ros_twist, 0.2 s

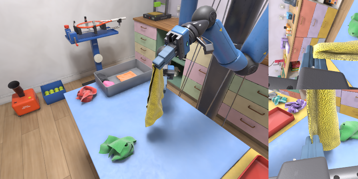R 472 44 207, 63 70 -34, 74 -67 0, 2. L 555 91 381, 88 3 -46, -46 -10 -88, 5. Base. Camera 850 402 607, -42 -66 -62, -83 56 -3

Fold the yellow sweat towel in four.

right_twist: {linear: {x: 0.000, y: 0.000, z: 0.000}, angular: {x: 0.00, y: 0.00, z: 0.00}}
right_gripper: {position: 0.000}
left_twist: {linear: {x: 0.000, y: 0.000, z: 0.000}, angular: {x: 0.00, y: 0.00, z: 0.00}}
left_gripper: {position: 0.000}
cmd_vel: {linear: {x: 0.000, y: 0.000}, angular: {z: 0.00}}
